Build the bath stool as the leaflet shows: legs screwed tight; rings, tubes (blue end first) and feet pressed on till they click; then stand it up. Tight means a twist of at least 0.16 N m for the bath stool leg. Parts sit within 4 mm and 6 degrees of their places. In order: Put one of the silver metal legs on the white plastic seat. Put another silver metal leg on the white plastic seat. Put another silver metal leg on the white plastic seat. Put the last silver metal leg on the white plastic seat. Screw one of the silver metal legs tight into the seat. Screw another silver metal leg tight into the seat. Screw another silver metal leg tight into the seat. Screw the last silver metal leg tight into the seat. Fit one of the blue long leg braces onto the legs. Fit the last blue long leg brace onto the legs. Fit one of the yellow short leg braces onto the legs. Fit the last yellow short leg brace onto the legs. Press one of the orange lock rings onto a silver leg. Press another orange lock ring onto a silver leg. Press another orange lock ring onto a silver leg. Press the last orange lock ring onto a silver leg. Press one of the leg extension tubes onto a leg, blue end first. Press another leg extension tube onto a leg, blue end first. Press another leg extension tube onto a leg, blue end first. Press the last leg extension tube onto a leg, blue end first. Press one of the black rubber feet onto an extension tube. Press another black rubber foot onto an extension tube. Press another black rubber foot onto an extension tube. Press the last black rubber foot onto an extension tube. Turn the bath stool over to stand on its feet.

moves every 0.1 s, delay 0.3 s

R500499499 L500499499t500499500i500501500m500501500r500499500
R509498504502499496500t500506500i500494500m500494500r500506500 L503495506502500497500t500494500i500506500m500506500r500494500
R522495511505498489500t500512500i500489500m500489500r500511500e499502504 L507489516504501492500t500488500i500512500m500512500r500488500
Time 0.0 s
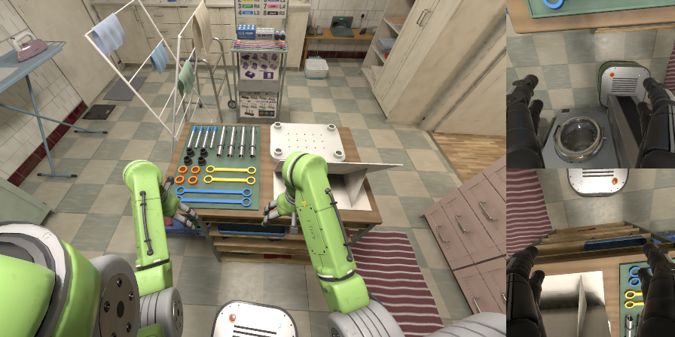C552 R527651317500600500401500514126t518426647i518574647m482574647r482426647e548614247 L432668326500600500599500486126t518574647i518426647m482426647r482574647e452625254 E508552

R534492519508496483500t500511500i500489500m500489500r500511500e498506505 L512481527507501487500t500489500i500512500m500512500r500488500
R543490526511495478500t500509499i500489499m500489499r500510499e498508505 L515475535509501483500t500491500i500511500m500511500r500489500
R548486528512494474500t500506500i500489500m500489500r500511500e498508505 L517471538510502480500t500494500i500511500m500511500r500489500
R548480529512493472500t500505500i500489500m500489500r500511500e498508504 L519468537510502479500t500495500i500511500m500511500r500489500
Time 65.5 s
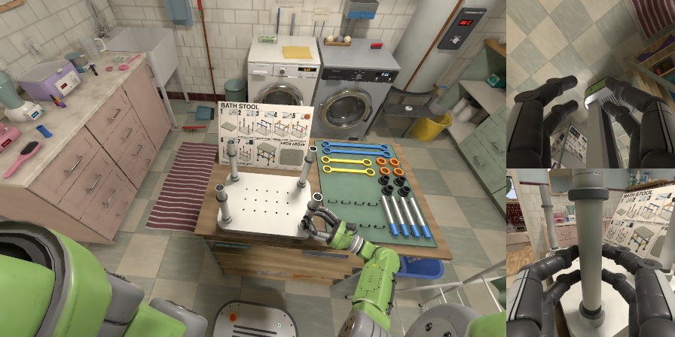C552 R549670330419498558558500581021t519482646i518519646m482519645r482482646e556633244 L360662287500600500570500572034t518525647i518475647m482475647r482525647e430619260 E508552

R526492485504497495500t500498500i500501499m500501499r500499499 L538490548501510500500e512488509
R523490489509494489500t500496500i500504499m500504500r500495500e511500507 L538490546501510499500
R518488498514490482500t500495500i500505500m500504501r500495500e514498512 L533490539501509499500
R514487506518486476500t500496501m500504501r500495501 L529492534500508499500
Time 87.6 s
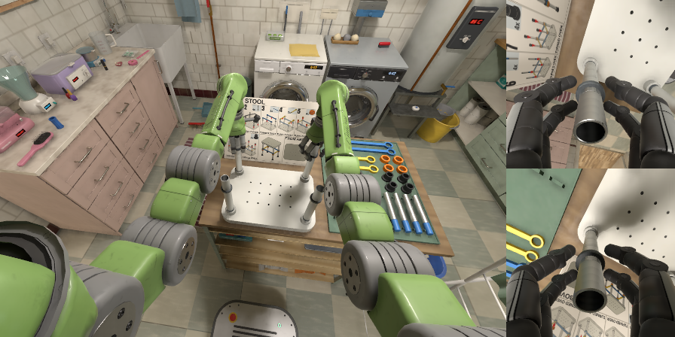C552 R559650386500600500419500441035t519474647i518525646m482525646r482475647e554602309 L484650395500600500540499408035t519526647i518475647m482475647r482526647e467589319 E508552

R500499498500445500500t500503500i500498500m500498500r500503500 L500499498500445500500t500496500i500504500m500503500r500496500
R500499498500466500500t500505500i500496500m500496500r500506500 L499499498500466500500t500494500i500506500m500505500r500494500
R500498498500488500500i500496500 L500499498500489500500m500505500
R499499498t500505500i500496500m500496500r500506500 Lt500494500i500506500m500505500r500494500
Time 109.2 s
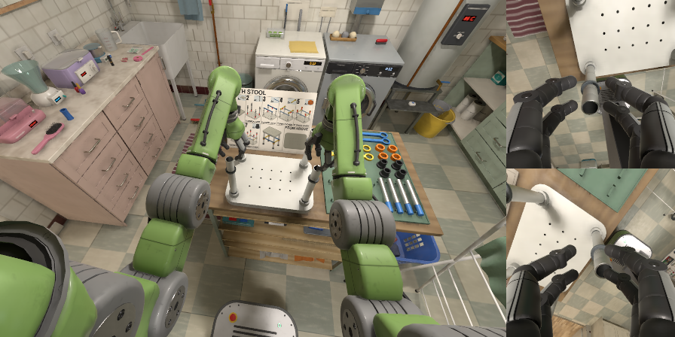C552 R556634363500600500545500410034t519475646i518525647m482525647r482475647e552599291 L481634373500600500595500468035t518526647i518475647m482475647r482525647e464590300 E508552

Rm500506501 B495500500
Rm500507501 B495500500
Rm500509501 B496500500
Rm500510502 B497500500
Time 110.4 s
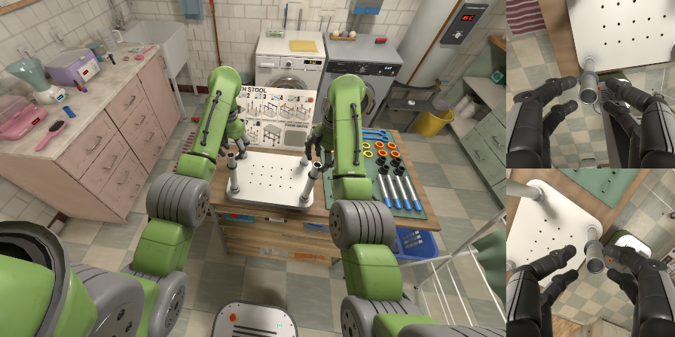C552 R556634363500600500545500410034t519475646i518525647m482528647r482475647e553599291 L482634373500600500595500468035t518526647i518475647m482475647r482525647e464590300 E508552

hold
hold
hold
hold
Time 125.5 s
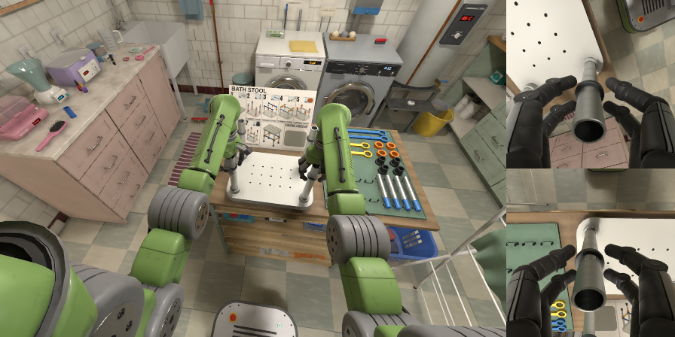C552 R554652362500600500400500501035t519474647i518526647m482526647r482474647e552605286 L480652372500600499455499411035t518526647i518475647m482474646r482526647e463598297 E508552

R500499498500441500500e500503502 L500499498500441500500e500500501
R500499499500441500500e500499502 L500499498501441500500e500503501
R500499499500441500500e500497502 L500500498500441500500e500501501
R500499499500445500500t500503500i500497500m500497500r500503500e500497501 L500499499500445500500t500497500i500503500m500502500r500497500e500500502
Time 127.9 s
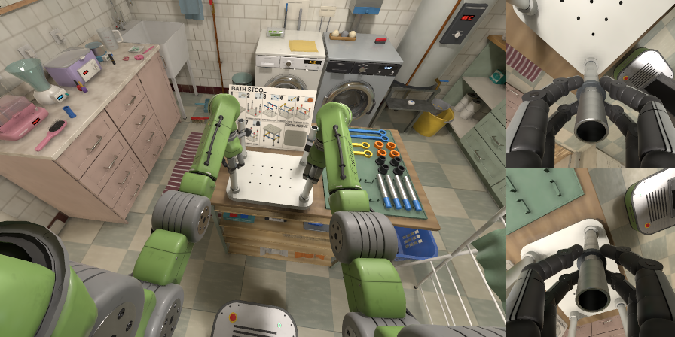C552 R554652362500600500432500427020t519484647i518520646m482517646r482485646e552599285 L480652372500600500536500407019t519518646i518483647m482484646r482517646e463603298 E508552

R499499499500559500500i500492498m500491497 L499500498500559501500
R498499499500559500500 L499500498500559501500
R498499499500559500500 L499500498500559500500
R498499499501560500500e500492503 L499500498499560500500e501511506
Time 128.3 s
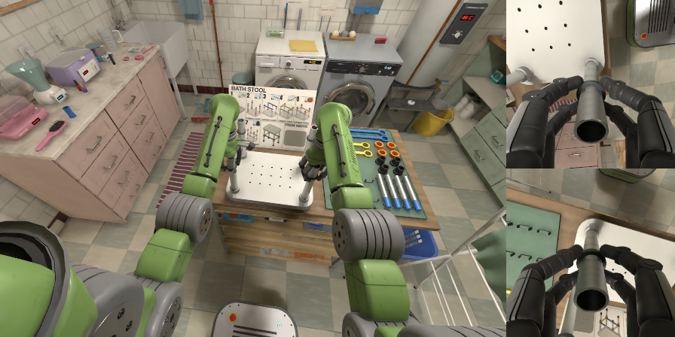C552 R554652362501600500400501496020t519483647i518519646m482516646r482485646e551596284 L480652372501600500460500408019t519518646i518483647m482484646r482517646e463606298 E508552

R498499499501559500500 L499500498499560500500
R498499499501559500500e500501502 L499500498500559500500e501502502
R498499500500559500500 L498500498500559500500
R498499500500559500500e500499504 L498500498500559500500e501500501
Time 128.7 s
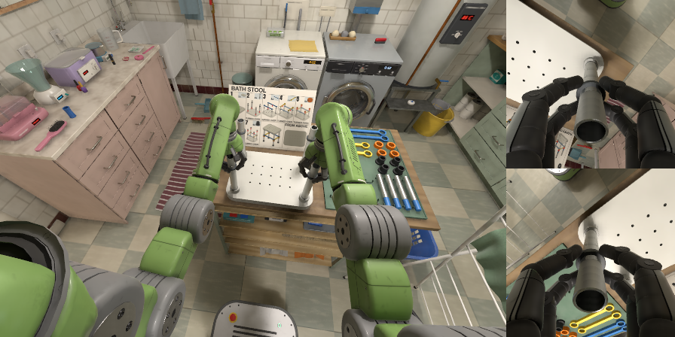C552 R554652362500600500435500576020t519483647i518519646m482516646r482485646e551591284 L480652372500600500403500474019t519518646i518483647m482484646r482517646e463610299 E508552

R498499500501559500500e500502503 L498500498500559500500e500499501
R498499500501560500500 L498500498501559500500t499495498i501513495
R498499500501560500500 L498500499501559500500
R498499500500559499500 L498500499500559501500
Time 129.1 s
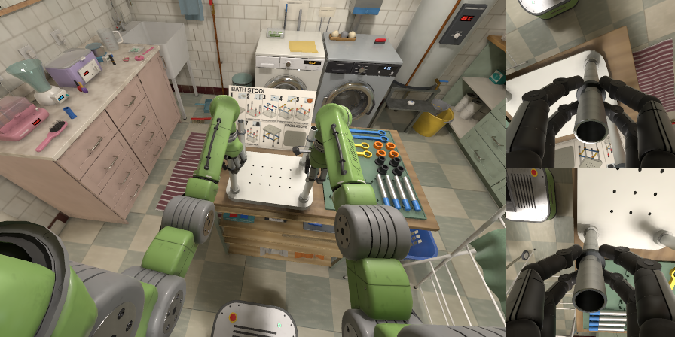C552 R554653362500600499518501598019t519483647i518518646m482516646r482484646e551592285 L480653372500600499420501559019t519518646i518483647m482484646r482517646e463612300 E508552

R498499501500559499500e500528505 L498500499500559501500e500493499
R499499501501555500500e500531504 L498500499500555500500e499489498
R499499500501534500500 L498499499500535500500i501512495m501507497r501489496
R499499500500512500500
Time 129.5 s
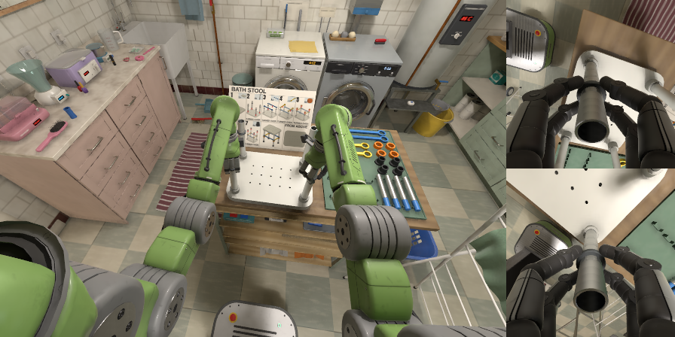C552 R554653362500600499588500547019t519483647i518518646m482516646r482484646e551591285 L480653373500600500496500600018t519518646i518484646m482485646r482517647e464614301 E508552

R499499500500502500500
hold
Rt500507498i500495498m500494498r500506498 Lt500496499i501509497m501505499r501492498
Rt500502499i500498499m500498499r500502499 Lt500499499i500503499m500502499r500497499
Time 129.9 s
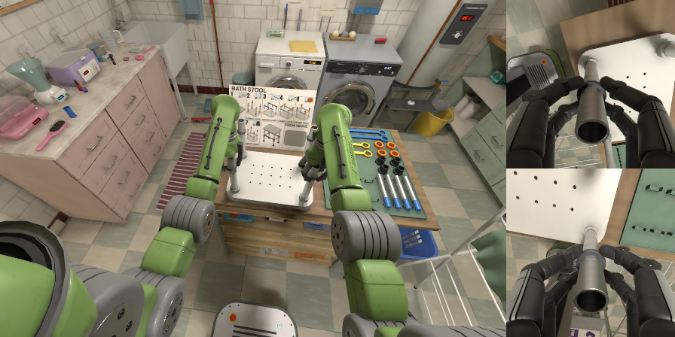C552 R554652362500600500600500507019t519483647i518519646m482516646r482485646e552598285 L480652372500600500537500593018t519518646i518484646m482485646r482517647e463611300 E508552

Rt500499500i500501500m500501500r500499500 Lt500501500i500499500m500499500r500501500
Rt500498500i500501500m500501500r500498500 Lt500501500i500499500m500499500r500501500
Rt500498500i500502500m500502500r500498500 Lt500502500i500498500m500498500r500502500
Rt500498500i500502500m500502500r500497500 Lt500502500i500498500m500497500r500502500
Rt500494500i500506500m500507500r500494500 Lt500506500i500493500m500492500r500506500
R499499500m500508500r500492500 Lm500491500r500506499
Ri500503500m500508499 Lt500503500
Rm500503500 Lm500497500r500502500
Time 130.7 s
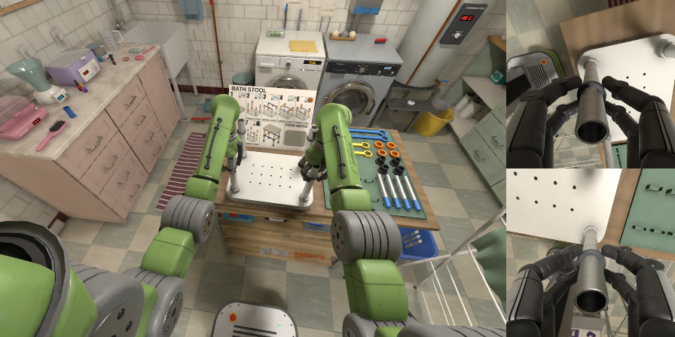C552 R554652362500600500600500507026t519480647i518522646m482520647r482481646e552598285 L480652372500600500537500593025t519522646i518481646m482481646r482521647e463611300 E508552

R500499498500496500500r500499501 L500499498500496500500
R500499498500475500500m500499500 L500499498500476500500m500501500
R500499499500453500500 L500500499500453500500
R500500499500443500500m500499500 L500500499500443500500
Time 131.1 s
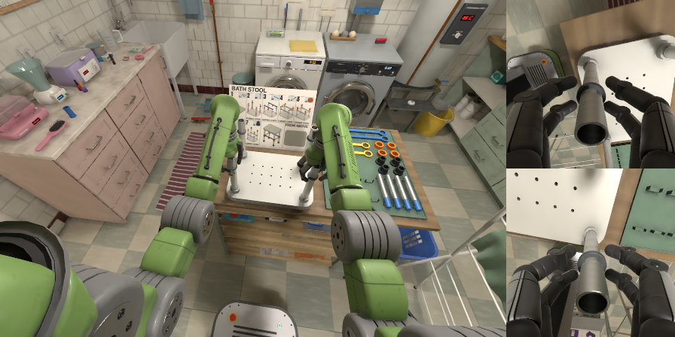C552 R554652362500600500600500508035t519475647i518526646m482527646r482474646e552598285 L480652372500600500536500593034t519526646i518475647m482474647r482526646e464611299 E508552

R500500499500441500500e500504503 L500499499500441500500e500493500
R500500498500440500500 L500499499501441500500
R500499499500441500500 L500499499501441500500
R500499499500441500500 L500499498500441500500
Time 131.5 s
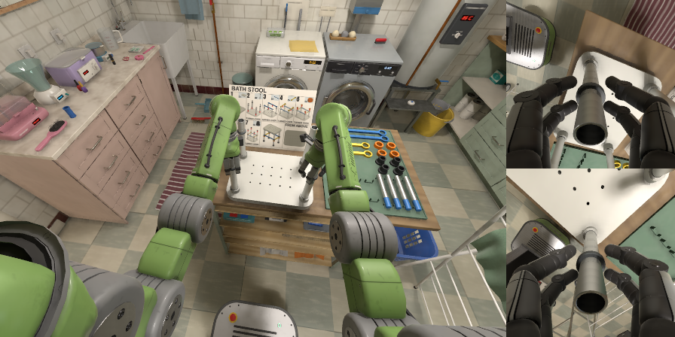C552 R554652362500600500572500570035t519475647i518526646m482526646r482474647e552600285 L480652372500600500469500595035t519526646i518475647m482474646r482526647e463608299 E508552

R500499499500441501500 L500499498500441500500
R500500498499441500500 L500499499500441500500
R500499499500441500500 L500499499500441500500
R500499499500441500500 L500499499500441500500
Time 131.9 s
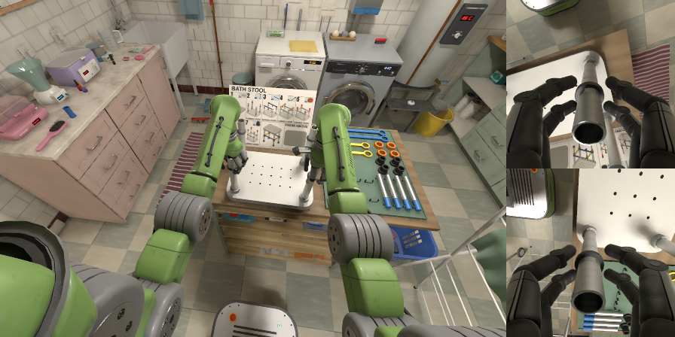C552 R554652362500600500490500599035t519475647i518526646m482526647r482474647e552603286 L480652372500600500406500535035t519526646i518475647m482475646r482526647e463604298 E508552

R500500499500441500500 L500499499500441500500
R500500499500441500500e500504503 L500499499500441500500e500498501
R500499499500441500500e500499502 L499499499501441500500e500505501
R500499498500441500500 L499499498501441500500
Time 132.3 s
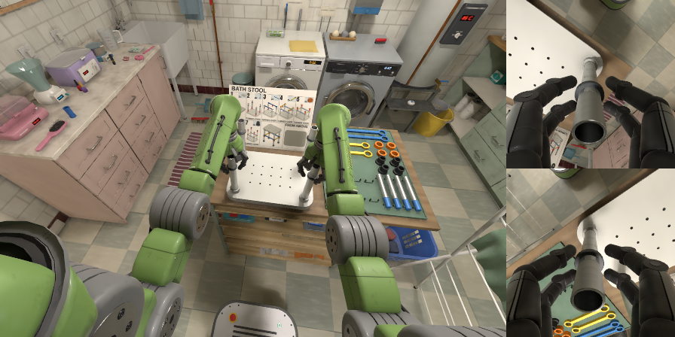C552 R554653362500600500416500555035t519475647i518526646m482526647r482474647e552607286 L480653372500600499414499449035t519526646i518475647m482475646r482526647e463599297 E508552

R499499498500440500500 L500499498500441499500
R499499499500441500500 L500500498500441500500
R500499499500441500500 L500499499500441500500
R500499499500441500500e500504503 L500499499500441500500
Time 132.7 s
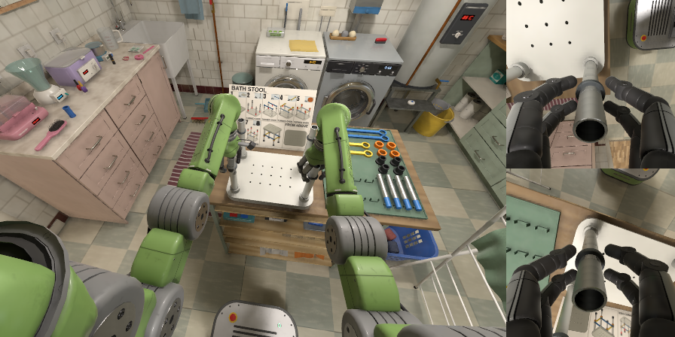C552 R554652362500600500409500458035t519475647i518526646m482526647r482474647e552609287 L480652372500600500497500400035t519526646i518475647m482475646r482526647e463596297 E508552

R500499499500441500500 L500499499500441500500
R500500498500441500500 L500499499501441500500
R500500498500445500500t500503500i500498500m500497500r500504500 L500500498501445500500t499498500i500503500m500503500r500497500
R500499499500466500500t500505500i500495500m500495500r500506500 L500499499500465500500t499495500i500505500m500505500r500495500
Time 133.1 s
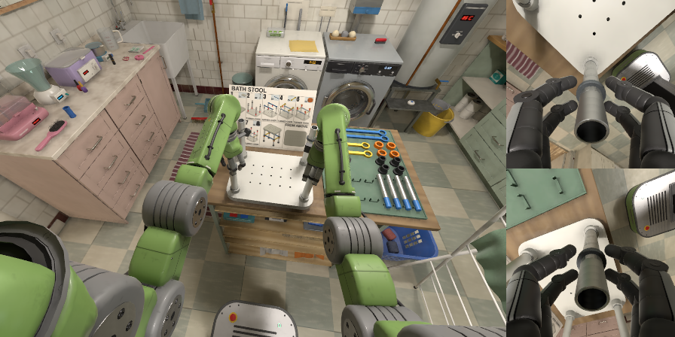C552 R554653362500600500465500406035t519475647i518526646m482526647r482474647e552612287 L480653372500600499569499427035t519526646i518475647m482475646r482526647e463592297 E508552

R500499499500488500500t500505500e499492499 L500499499500488500500r500495500e500523504
Rt500505500i500495500m500495500r500506500 Lt500495500i500505500m500505500r500495500
Rt500505500i500499500m500495500r500506500 L499500498500500500500t500495500i500505500m500505500r500495500
Rt500505500i500501500m500495500r500506500 Lt501500500i500505500m500505500r500495500
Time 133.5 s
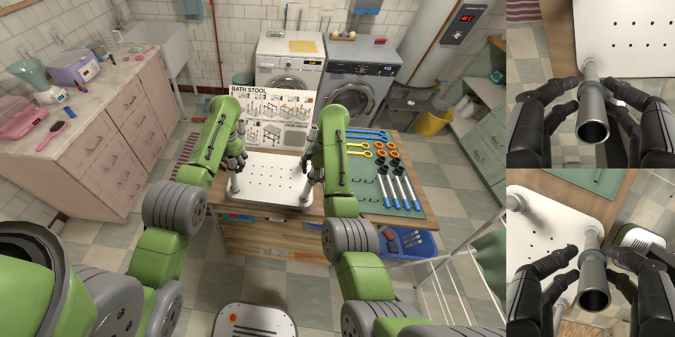C552 R554653362500600500528500404029t519478647i518523646m482523647r482478647e552614289 L480653373500600500599500483028t518522646i518478647m482478646r482523647e463591297 E508552

Rt500505500i500501500m500500499r500506500 Lt500501500i500505500m500505500r500499500
Rt500501500i500499500m500499500r500502500 Li500501500m500502500
Rt500504498i500493498m500493497r500506497 Lt500495499i500505498m500505498r500493498
Rt499507497i500488497m500486496r500510496 Lt500491497i500509496m500509496r500488495
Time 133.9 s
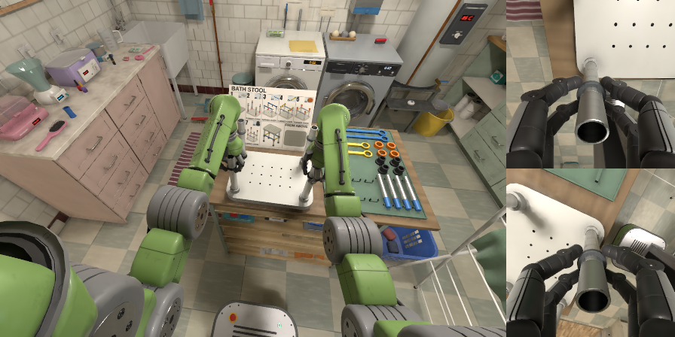C552 R554652362500600500528500404022t519484647i518522647m482520647r482484647e552612288 L480652373500600500599500483022t519521647i518483647m482483647r482519647e463597297 E508552

R500499498500504500500t499506497i500490497m500487496r500509496 L500500498500504500500r500488496
R500499498500525500500m500489497 L500499498500525500500t500493498e501507502
R499499499500547499500m500490497 L500499499500547500500i500509497
R499499499500557499500t500507498 L500499499500557500500m500509497r500489496
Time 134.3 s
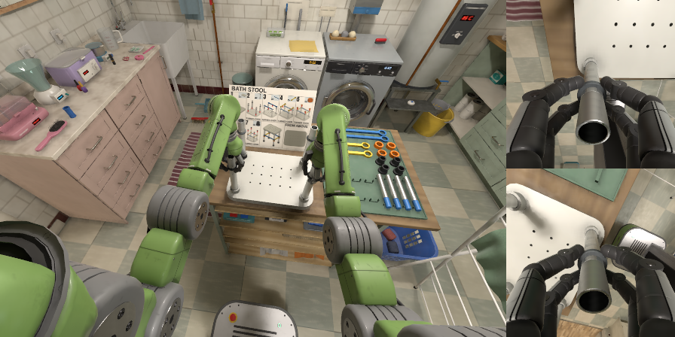C552 R554653362500600500527500404019t519485646i518520646m482518646r482486647e552612288 L480653372500600500598500483018t519519646i518484646m482484646r482518647e463597297 E508552

R499499498501559500500t500508497i500491497m500488496r500510496 L500499498500559500500t499493498i500511496m500510497r500488496
R499499498501559500500t500509497i500489497m500487496r500512496 L499499498500560500500t499492497i500513495m500511495r500487495
R499499498500559500500i500489496m500487495r500512495 L499499498500560500500m500512495
R498499498500559500500 L499499498500559500500
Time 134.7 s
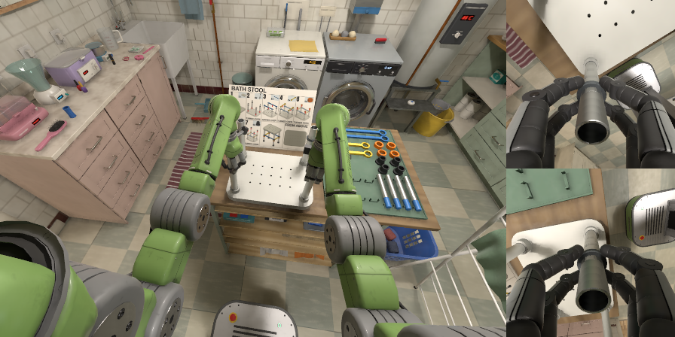C552 R554653362500600500460500409019t519484646i518520646m482518646r482486646e551609287 L480653372500600500565500424018t519518646i518484646m482485646r482518646e463600297 E508552

R498499499500559500500r500513495 L499499498500559500500
R498498499500559500500m500488496 L499499498500559500500
R498498499501560500500 L499499498500559500500
R498499499501559500500 L498499498500559500500
